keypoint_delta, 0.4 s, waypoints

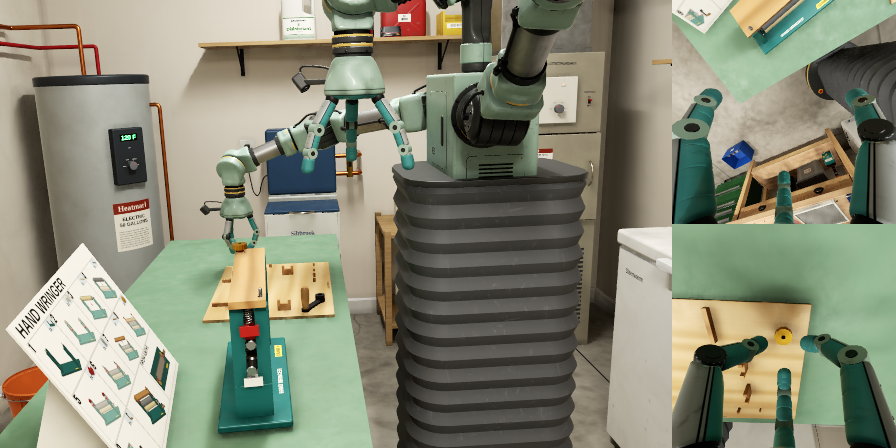R -301 460 1761, 1 100 0, 42 0 91, 44, tips 0 -30 146, 26 15 147, -26 15 147. L 26 113 923, 0 100 0, -5 0 100, 142, tips 0 82 147, 71 -41 147, -71 -41 147. Base. Camera 539, -1 22 97, 100 3 0

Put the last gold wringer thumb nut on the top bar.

R503543499497499496500500504t500500500i500499500m500501500 L501500500 B500500500
